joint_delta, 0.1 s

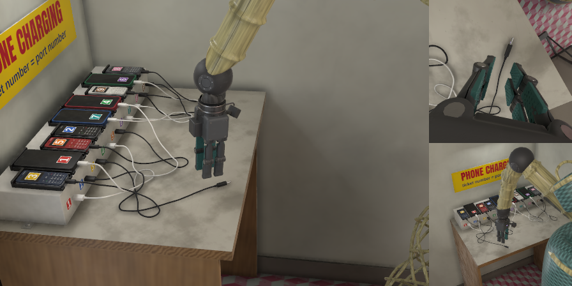R joints 137 -15 -6 112 41 -24 134, 701 -165 65, 9 2 -100, -26 96 0, 30. Torso joints 636. Base. Camera 825 929 802, -11 -85 -52, -99 15 -4

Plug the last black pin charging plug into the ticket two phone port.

R490505514512514534499500
